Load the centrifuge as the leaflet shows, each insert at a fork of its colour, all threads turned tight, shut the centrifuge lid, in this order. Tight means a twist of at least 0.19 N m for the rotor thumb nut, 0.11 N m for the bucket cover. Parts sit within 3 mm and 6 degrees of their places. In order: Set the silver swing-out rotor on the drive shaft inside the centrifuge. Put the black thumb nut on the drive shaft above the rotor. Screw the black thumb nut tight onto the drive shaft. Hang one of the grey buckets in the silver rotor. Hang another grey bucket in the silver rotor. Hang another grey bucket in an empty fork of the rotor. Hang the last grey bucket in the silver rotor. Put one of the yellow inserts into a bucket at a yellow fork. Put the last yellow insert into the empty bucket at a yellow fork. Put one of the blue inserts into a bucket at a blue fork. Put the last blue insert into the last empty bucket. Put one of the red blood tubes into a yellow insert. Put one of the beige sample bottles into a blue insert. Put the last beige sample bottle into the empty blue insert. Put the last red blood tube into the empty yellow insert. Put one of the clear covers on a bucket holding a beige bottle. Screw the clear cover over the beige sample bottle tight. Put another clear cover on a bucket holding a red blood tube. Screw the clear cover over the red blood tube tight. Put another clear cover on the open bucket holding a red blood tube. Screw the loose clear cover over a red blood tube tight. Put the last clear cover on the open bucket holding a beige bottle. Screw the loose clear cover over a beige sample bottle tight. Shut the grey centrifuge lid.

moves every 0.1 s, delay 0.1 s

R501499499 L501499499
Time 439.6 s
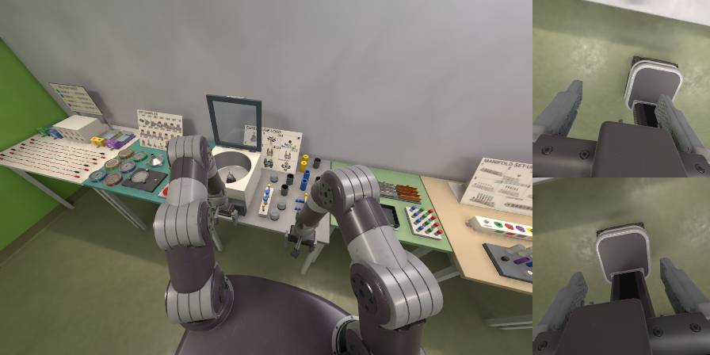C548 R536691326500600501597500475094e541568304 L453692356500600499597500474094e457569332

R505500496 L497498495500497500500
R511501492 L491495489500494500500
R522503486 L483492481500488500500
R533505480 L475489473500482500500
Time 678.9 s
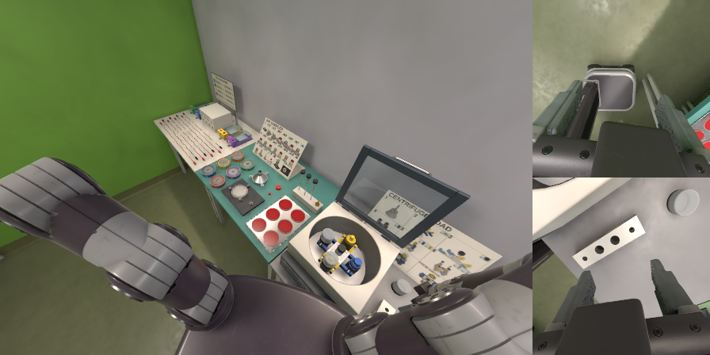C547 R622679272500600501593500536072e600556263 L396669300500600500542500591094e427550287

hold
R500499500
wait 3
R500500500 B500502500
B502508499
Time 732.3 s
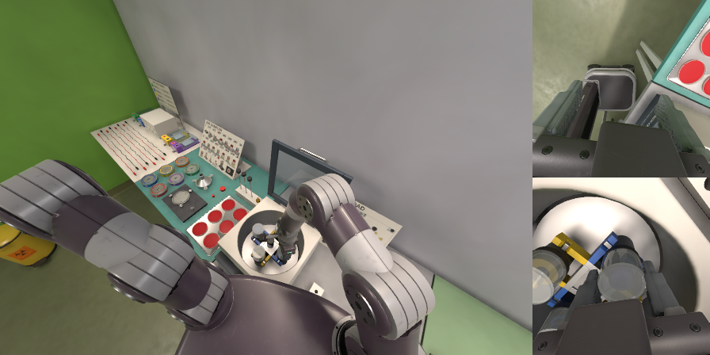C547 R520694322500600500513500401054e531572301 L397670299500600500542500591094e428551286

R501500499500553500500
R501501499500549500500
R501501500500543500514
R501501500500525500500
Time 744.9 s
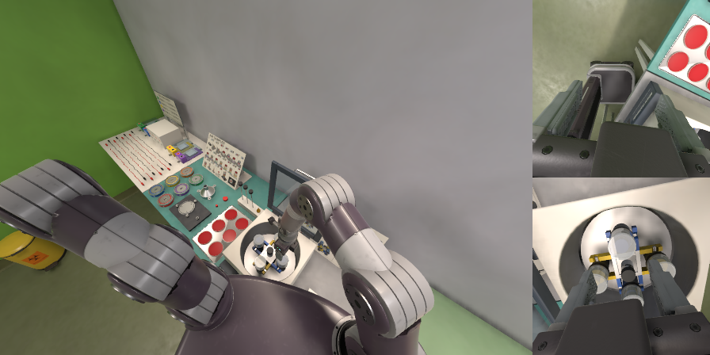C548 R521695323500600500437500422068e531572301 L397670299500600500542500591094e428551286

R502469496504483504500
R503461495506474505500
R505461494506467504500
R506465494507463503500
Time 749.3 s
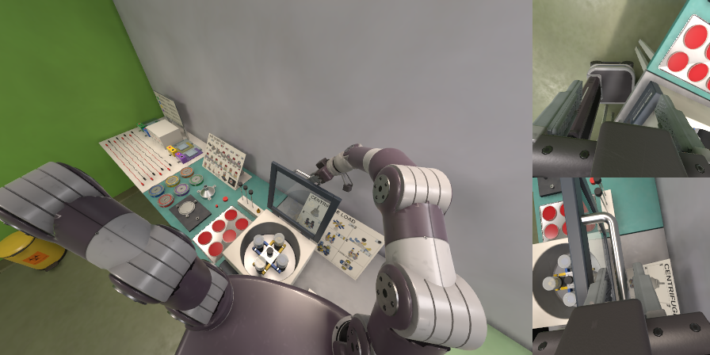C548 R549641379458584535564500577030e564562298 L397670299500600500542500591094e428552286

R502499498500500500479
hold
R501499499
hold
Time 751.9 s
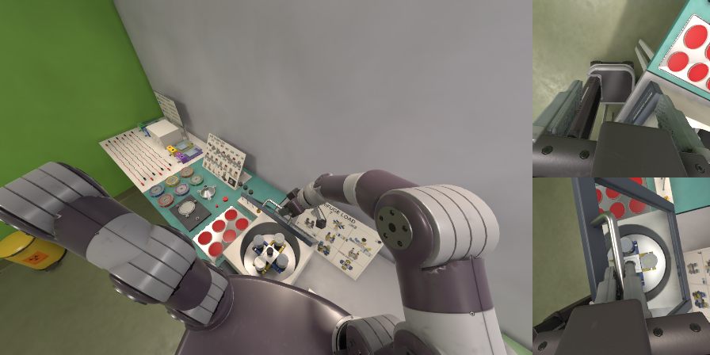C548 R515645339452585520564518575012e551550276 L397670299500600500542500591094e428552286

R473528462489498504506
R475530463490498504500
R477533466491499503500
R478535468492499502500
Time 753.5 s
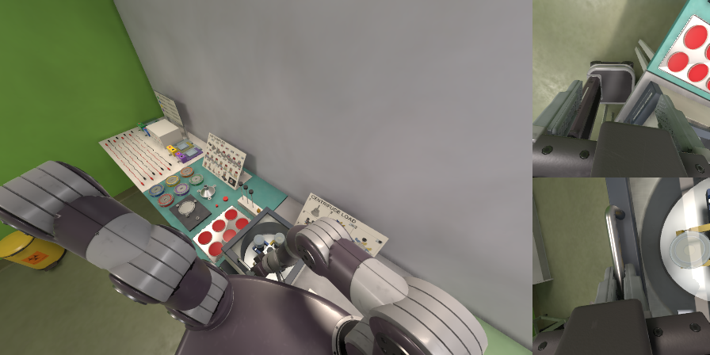C548 R485701303443582499558541571012e531588285 L397670299500600500542500591094e429551286

R503509496e495507504
R503509496e493507507
R503509496e495507504
R503508496e498507500 Le499502500
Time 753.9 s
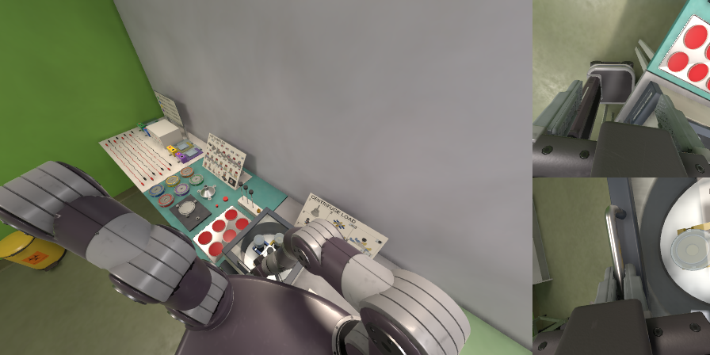C548 R484706302443582499558541571012e529592287 L397670299500600500542500591094e429552286

hold
R504502497
hold
hold
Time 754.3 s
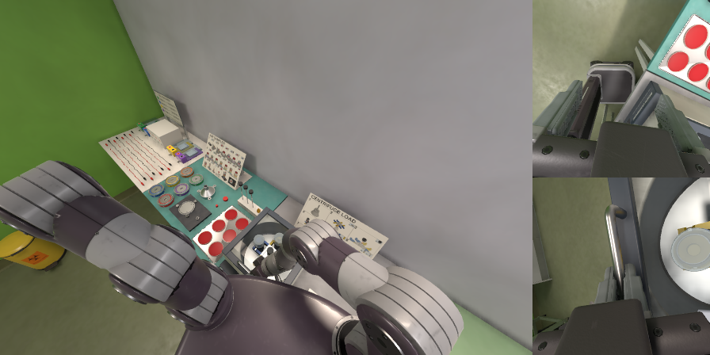C548 R484707302443582499558541570012e529593287 L397670299500600500542500591094e429551286

R503501498
R502500498500501500516
R502500499
R501499500
hold
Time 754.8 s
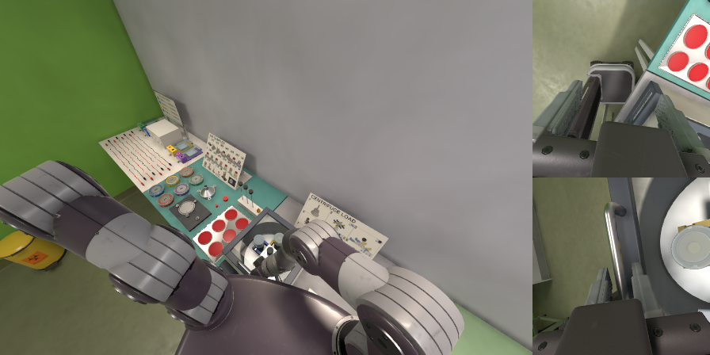C548 R484707302443582499558541570028e528593287 L397670299500600500542500591094e428551286

R500498500
R505491501
R512483500
R519473500
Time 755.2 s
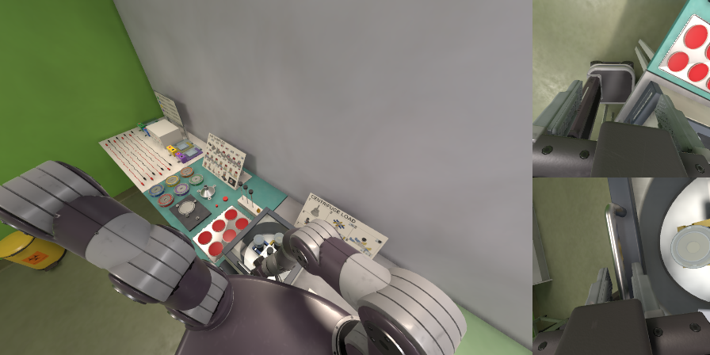C548 R485705302443582499559541570028e529592287 L397670299500600500542500591094e428552286

R525466500500500499540
R531465502500499498540
R535468505499498497540
R539474509499498495516
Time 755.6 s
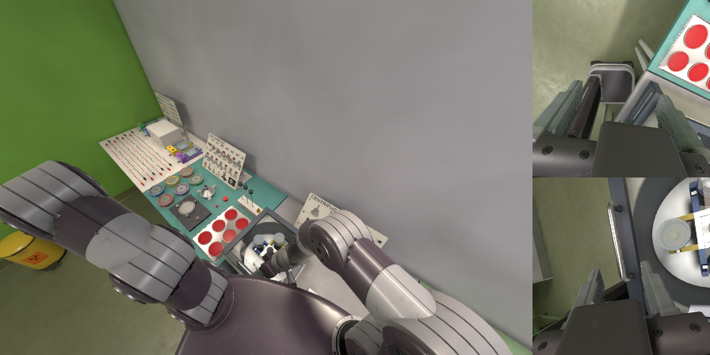C547 R495692303445583500559540570064e537578285 L397670300500600500542500591094e428552286

R541480512500498493500
R542484513501498492500
R541487513500497491500
R533491510500498493500
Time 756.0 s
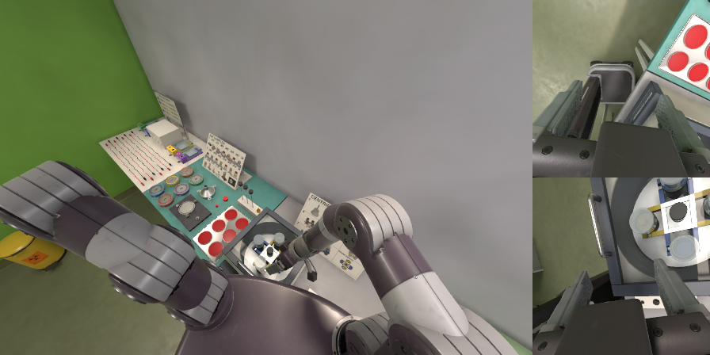C547 R513682308452588499561534572080e546567286 L397670299500600500542500591094e428552286

R522495507500499495500
R512498503500499497500
hold
hold
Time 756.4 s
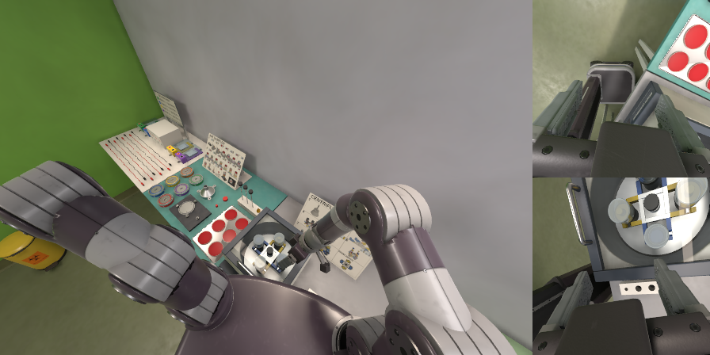C547 R522680311459591498561529573080e550563288 L397670299500600500542500591094e428552286

hold
hold
hold
hold
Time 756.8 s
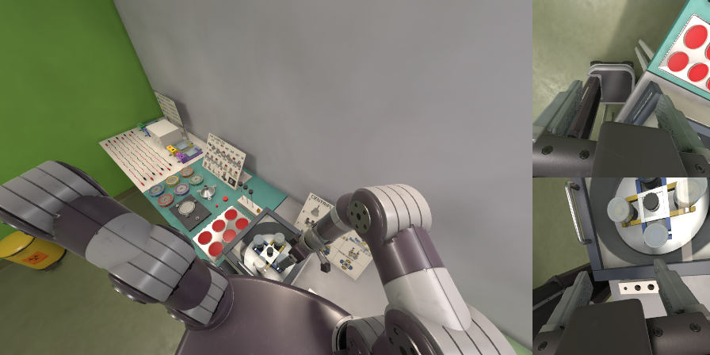C547 R523680311459591498561529573080e550563288 L397670300500600500542500591094e428552286

hold
hold
hold
hold
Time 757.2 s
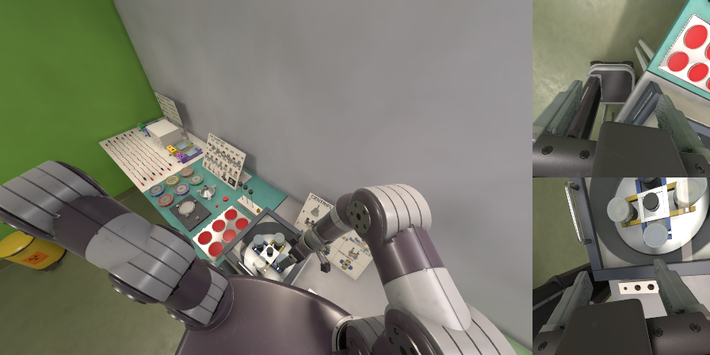C547 R523680311459591498561529573080e550563288 L397670300500600500542500591094e428552286

done
